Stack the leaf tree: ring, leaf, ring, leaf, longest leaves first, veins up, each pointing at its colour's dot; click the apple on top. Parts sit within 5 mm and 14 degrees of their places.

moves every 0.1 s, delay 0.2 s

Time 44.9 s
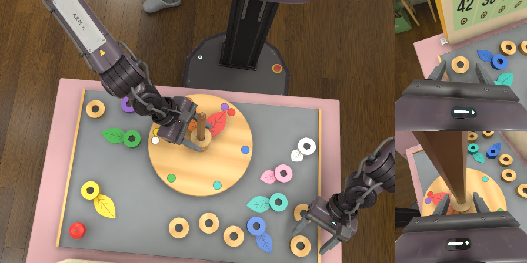C576 R507738303563573474461500408068e421664381 L575751236463573443416500554072e646671330

hold
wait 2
R496497503
R490495505500502500500
R476491508500508500500
R462489511500514500500
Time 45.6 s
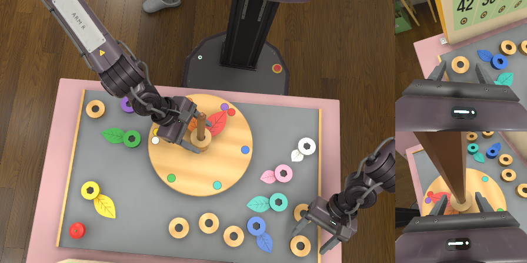C576 R505737304563573473461500408068e420664383 L575751236463573443416500554072e646671330

R458490510500519500500 L500498502
R461493506500523500500
R465497502500524500500
R469500498500525500500
R472501495500525500500
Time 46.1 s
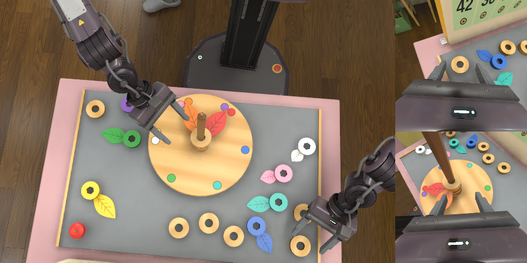C576 R485733308550573455433500426068e416659404 L574750237463573443416500554072e646671330

R473501494500525500500
R473502493500524500500
R474502492500524501500
R475502490499525501500
R475502488499525500500
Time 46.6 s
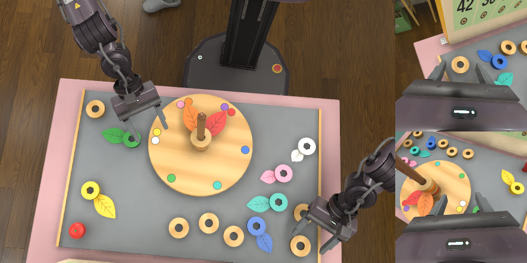C576 R470734304524574437407501464068e416658410 L575751237463573443416500554072e646671330

R476502486500525500500
R477502485500525500500
R477502484500524500500e503506471
R478502483500524501500
R479502481500525501500
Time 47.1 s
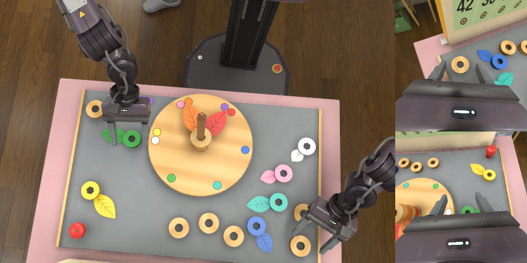C576 R456736297493574433401501512068e416661401 L575751236463573443416500554072e646671330

R480504481500525500500
R481503480500525500500
R482503480500525500500
R483504481500525500500
R484505481500525500500e526510453
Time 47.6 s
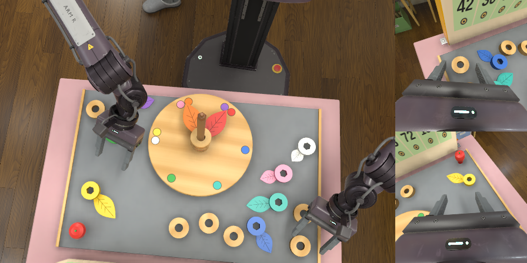C576 R444738285463573443417500555068e422666379 L575751236463573443416500554072e646671330

R485506482500525500500e530511455
R485506483499525500500e533523463
R486509486499525500500e538536470
R487513490500524500500e541536474
R489516494501522500500e537526478
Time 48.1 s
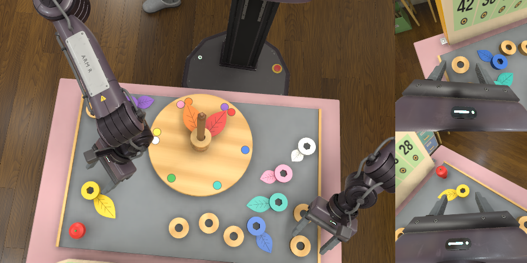C576 R435741274441573466451501587068e437677358 L575751236463573443416500554072e646671331

R492516497500519500500e532515481
R494512499500514500500e523508486
R496508501500509500500e516504491
R498504502500505500500e509502495
R499501502499502500500e506501498
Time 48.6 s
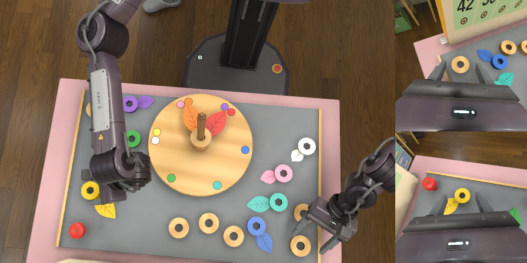C576 R431749271433574490484500599068e452686350 L575751236463573443416500554072e646671331

Re502501500
R500499502
R500499502500500500500
hold
hold
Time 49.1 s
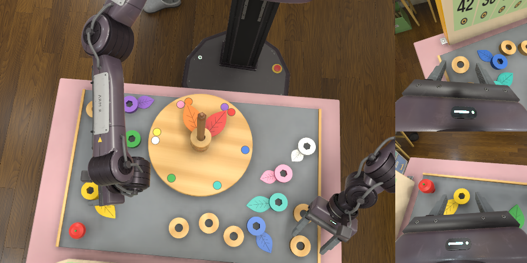C576 R430750271433574491487500599068e453687350 L575751236463573443416500554072e646671331

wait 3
R501498502
hold
hold
R500499502
hold
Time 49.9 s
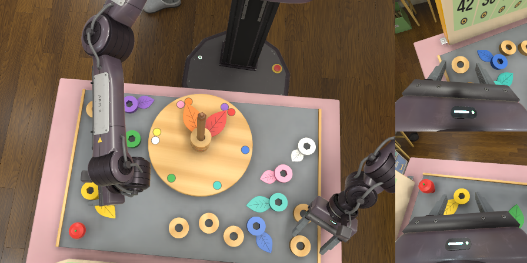C576 R430750271433574491487500599068e453687350 L575751236463573443416500554072e646671331

R499502502
R496507502e500504502
R493513501e499507505
R490518501e499507505
R490517501e500505503
R493514501e501504502
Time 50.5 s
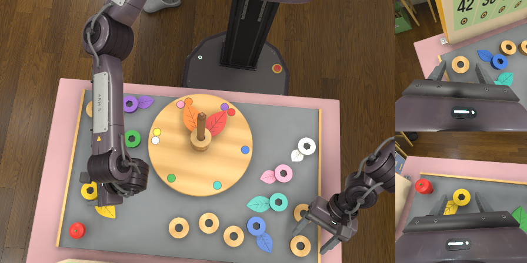C576 R427756271433574492488500599068e452689352 L575751236463573443416500554072e646671331

R497508501500500500460e502503501
R500504502500500500460e503503500
R501502502499500500460
hold
R500499501500500500460
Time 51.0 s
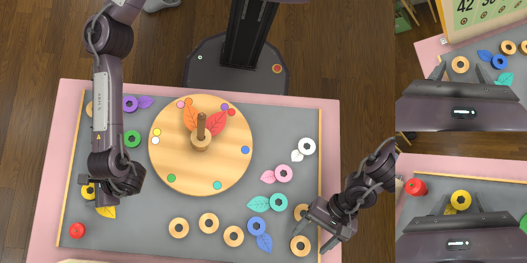C576 R425761271433574492488500599053e451691354 L575751237463573443416500554072e646671331

R500499501500500500490
R500499501500500500490
R500499502500500500490
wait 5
R501494502500499500500
R501487502500497500500e496502504
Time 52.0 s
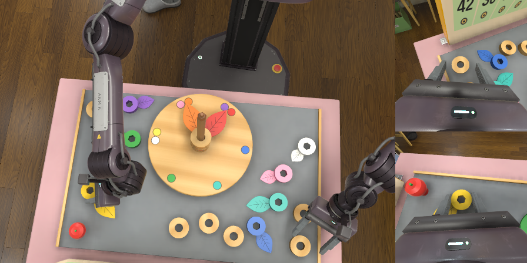C576 R425761271433574492488500599049e451691354 L575751236463573443416500554072e646671331

R504474503500491500500e488503512
R507463504500484500500e481498515
R509460504500479500500e477492516
R511464505500477500500
R513467505500476500500
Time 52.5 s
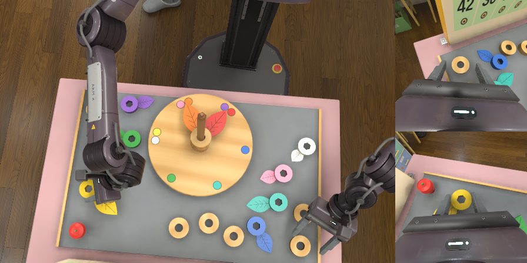C576 R427748271435573479470501595049e443691361 L575751236463573443416500554072e646671331

R514470505501475500500
R514473505501475500500
R514474506500475500500
R515475506500475500500
R516475506500475500500
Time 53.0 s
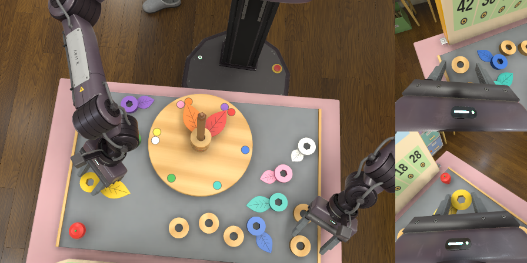C576 R434732273451573453430500572049e429684375 L575751236463573443416500554072e646671331

R516476506500475499500
R515477506500475499500e486480522
R515477506500475500500
R516476507500475500500
R516476507500475500500
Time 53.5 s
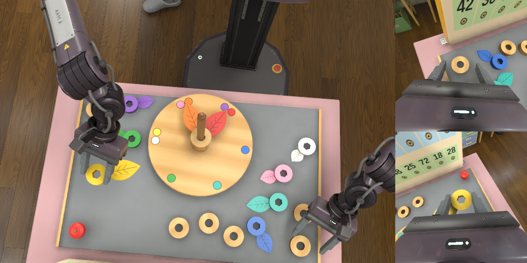C576 R443718277482574435404500527049e420673388 L575751237463573443416500554072e646671330

R516477507500475500500
R517478507500475499500
R517478507500475499500
R518478508500475500500
R518478509500475500500
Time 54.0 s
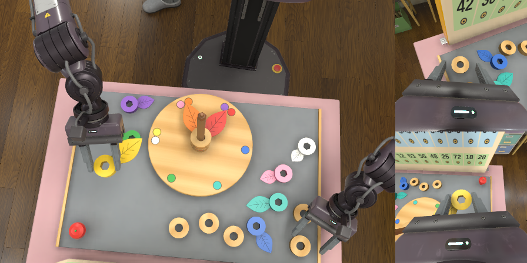C576 R452707280511574433401500484049e417667395 L575751237463573443416500554072e646671330

R518479509500475500500
R519480509500475500500
R520480509500475500500e504498480
R520480510500476500500e504492478
R521481511500476500500e504488476
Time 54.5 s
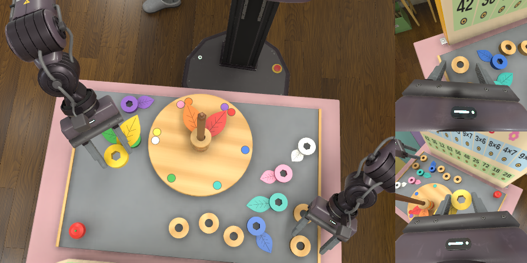C576 R461695284541573445420500440049e418665390 L574751237463573443416500554072e646671330

R521482511500475500500e505484474
R521483511500475500500e506481473
R522484511500475500500e508477474
R523486511500475500500e509472475
R523486512500475500500e513463476
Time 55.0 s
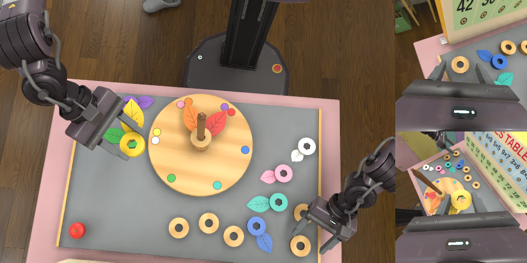C576 R472686289561573470456500410049e421656379 L575751236463573443416500554072e646671330

R523487513500475500500e516458477
R523489513500476501500e519459478
R523491513500476501500e525460475
R524493513500475500500e531459474
R524495513500475500500e537460473
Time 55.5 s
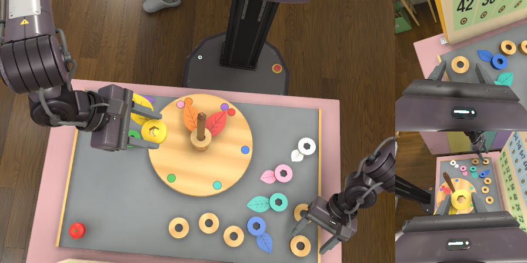C576 R485679295568574501502500400049e429635368 L575751237463573443416500554072e646671331

R524496514500475500500e544460474
R525497514500476500500e550460477
R524498514500477500500e553462482
R521500513500479500500e548469488
R518501512500482500500e540479491
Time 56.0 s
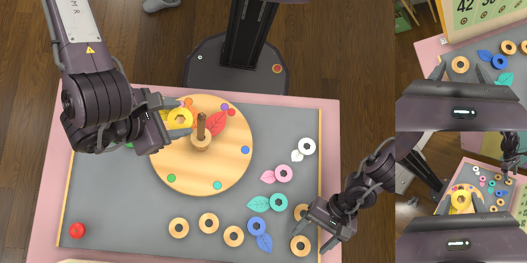C576 R498677301560574532548500412049e452614357 L575751236463573443416500554072e646671331

R513501510500486500500e531488492
R508501507500490500500e522493494
R504501505500495500500e514498495
R502501503500498500500e508500496
hold
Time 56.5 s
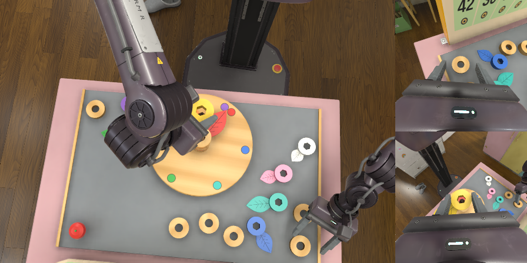C576 R506677306548574548570500429049e465606355 L575751236463573443416500554072e646671331

hold
hold
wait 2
R499500502
hold
R499500502
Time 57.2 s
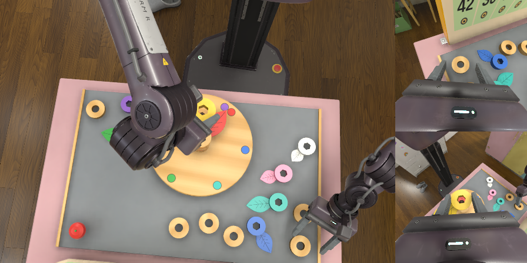C576 R506677306548574548571500429049e465606355 L575751236463573443416500554072e646671331

R499500502
hold
L500500501
R499502502 L498504499
R499504502 L496510496
R499507501 L495515494
R499510501 L494518493
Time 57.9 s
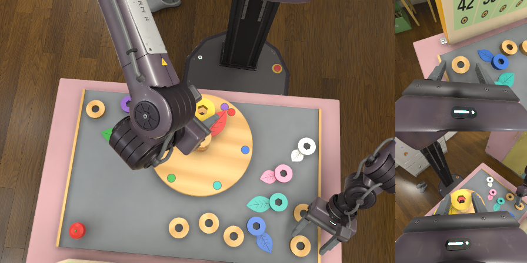C576 R506678306548574548571500429049e465607355 L574753235463573443416500554072e644672330

R500512502 L495516494
R500513502 L497511497500499499460
R500515502 L498506500500499499460
R500518502 L499502501500500500460
R499524502 L500500501
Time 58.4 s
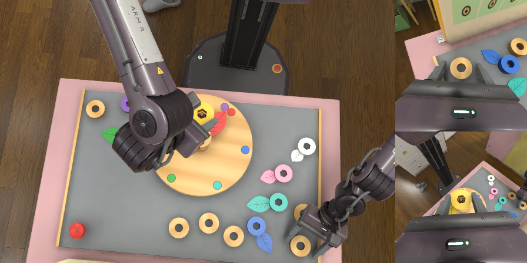C576 R506685306548574548571500429049e461611352 L572761232464574443416500554072e638676327

R500530502
R500538502 L499499501500500500460
R500545502 L500499501500500500490
R500550502 L500499501500500500490
R499551502 L500499501500500500490
